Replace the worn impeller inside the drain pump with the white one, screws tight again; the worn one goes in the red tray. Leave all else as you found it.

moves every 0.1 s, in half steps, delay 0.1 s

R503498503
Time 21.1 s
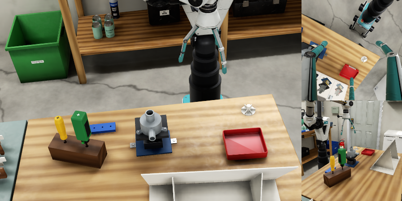C543 R532741557500600500600500504175t500404700i583548700m417548700e451653590

R494498498t500506500i495497500m505497500
R480498490t500512500i490494500m510494500
R460498478500498500500t500512500i490494500m510494500
R446498471t500511500i491495500m509495500
R434496463500496500500t500511500i490495500m510495500e444538504
R425496458499496502500t500511500i491495500m509495500e436550500
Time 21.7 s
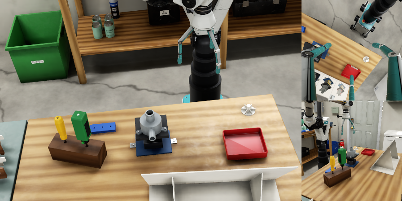C543 R527741554500600500600500505151t500418700i571541700m429541700e446655591

R416496453499494502500t500511500i491495500m509495500
R410496450t500511500i491494500m509494500
R410494450499494502500t500511500i491494500m509494500e442548508
R410494450t500511500i490494500m510494500e444556504
R410494448499496502500t500511500i490495500m510495500e449552506
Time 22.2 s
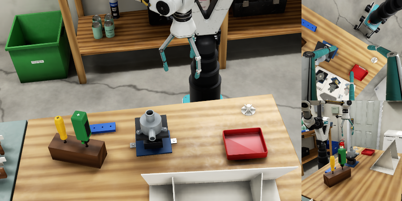C543 R509740544501600500600499509115t500437700i556532700m444532700e434665592

R407496448502496501500t500511500i490495500m510495500e457542510
R409494449500494503500t500512500i490494500m510494500
R409494449t500511500i490494500m510494500
R409496449499494502500t500505500i496497500m504497500
R409496449t500503500i496497500m504497500
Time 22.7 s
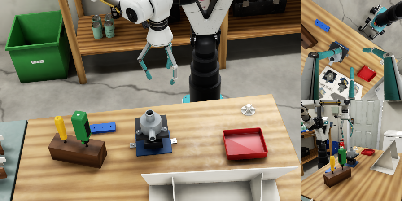C543 R490739533500600500599500512078t500456700i540523700m460523700e425673594

R409494449499496502500t500505499i494497499m506497499
R409494449499496502500t500513498i484491497m516491497
R409494449499494502500t500503499i496498499m504498499
R409496449t500495501i504502501m496502501e492514501
R409494449499494502500i508505502e496510499
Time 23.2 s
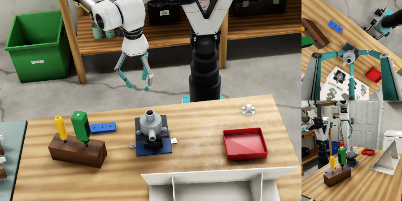C543 R470738522501600500599499516050t500467698i527515698m473515698e420678595

R410494450
R409492449499496502500
R409494449499496502500
R409494449499494502500
R410494450
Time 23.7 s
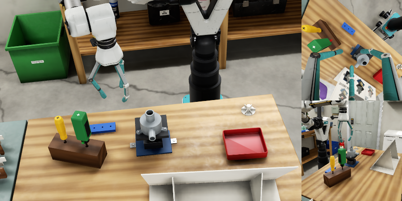C543 R451738511501600500598499519067t500460700i535520700m465520700e420680594

R413494450499494502500
R415494452
R422494455499496502500
R430494462
R444496470499496502500
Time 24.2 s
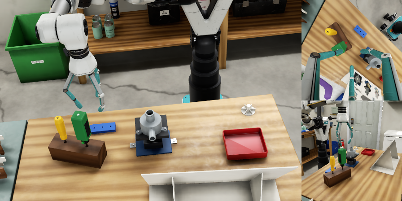C543 R432737500501600500597499522067t500460700i535520700m465520700e424682588

R456496477
R472496486
R487496494
hold
hold
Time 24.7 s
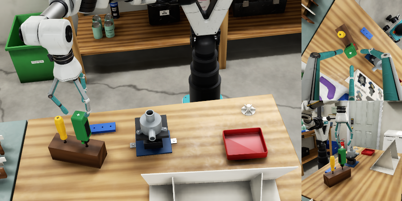C543 R423736495501600500597499524067t500460700i535520700m465520700e428684583

hold
hold
hold
R503496505
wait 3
R505498504
